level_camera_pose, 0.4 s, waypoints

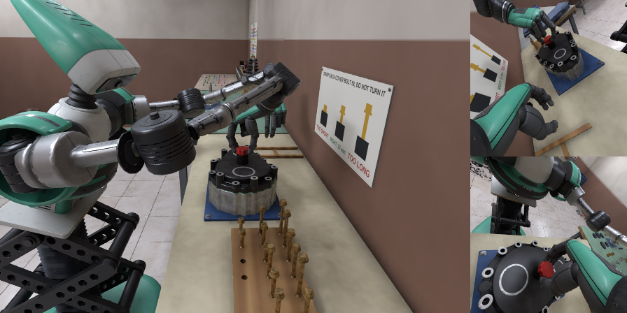R 25 282 740, 1 100 -1, -80 1 60, 29, tips 14 25 124, 24 69 125, 6 69 125, -10 41 57, -21 41 53. L 124 311 993, -1 100 2, -3 -2 100, 30, tips 15 -24 124, 24 -69 125, 6 -69 125, -10 -40 66, -21 -39 60. Base. Camera 429, 0 38 92, 100 -1 0
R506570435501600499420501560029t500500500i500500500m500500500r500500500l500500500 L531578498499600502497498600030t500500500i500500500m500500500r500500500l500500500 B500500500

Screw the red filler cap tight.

R506571435501600499494501600014t501513497i499493498m500494498r499501499l500501498 Ll501500500
